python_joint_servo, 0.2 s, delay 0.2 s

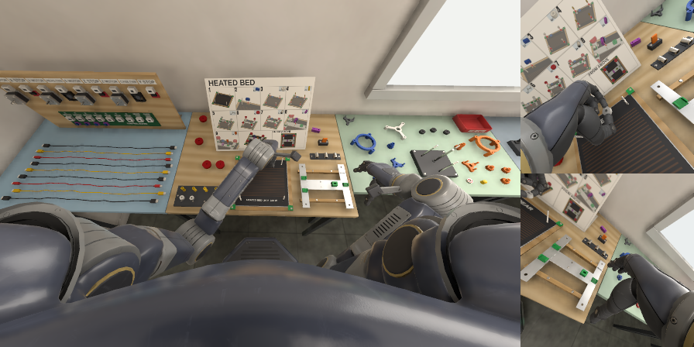R joints 30 -3 18 129 28 -98 -37, 323 -342 151, 0 0 -100, 100 0 0, 96, tips 15 -12 123, 21 106 124, 4 106 125, -13 107 122, -28 104 102. L joints -24 17 -16 92 -9 -73 33, 464 -53 80, -2 -12 -99, -99 16 0, 5, tips 18 -32 106, 18 -61 108, 7 -44 64, -10 -42 58, -22 -41 52. Torso joints 664. Base. Head 0 63. Camera 95 -1 685, 45 0 -89, 0 -100 0
right.servo_j([0.529, -0.056, 0.312, 2.256, 0.485, -1.715, -0.646])
right.gripper.move(0.096)
right.move_thumb(0.015, -0.012, 0.123)
right.move_index(0.021, 0.106, 0.124)
right.move_middle(0.004, 0.106, 0.125)
right.move_ring(-0.013, 0.107, 0.122)
right.move_little(-0.028, 0.104, 0.102)
left.servo_j([-0.418, 0.298, -0.272, 1.602, -0.159, -1.277, 0.582])
left.gripper.move(0.005)
left.move_thumb(0.018, -0.032, 0.106)
left.move_index(0.018, -0.061, 0.108)
left.move_middle(0.007, -0.044, 0.064)
left.move_ring(-0.010, -0.042, 0.058)
left.move_little(-0.022, -0.041, 0.052)
torso.move(0.664)
base.move(0.000, 0.000, 0.000)
head.move(-0.001, 1.098)

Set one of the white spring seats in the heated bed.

right.servo_j([0.530, -0.058, 0.313, 2.258, 0.486, -1.716, -0.646])
left.servo_j([-0.442, 0.413, -0.288, 1.433, -0.077, -1.192, 0.508])
left.gripper.move(0.001)
left.move_thumb(0.018, -0.034, 0.105)
left.move_index(0.019, -0.056, 0.106)
left.move_ring(-0.010, -0.041, 0.058)
left.move_little(-0.021, -0.041, 0.052)
head.move(0.000, 1.096)
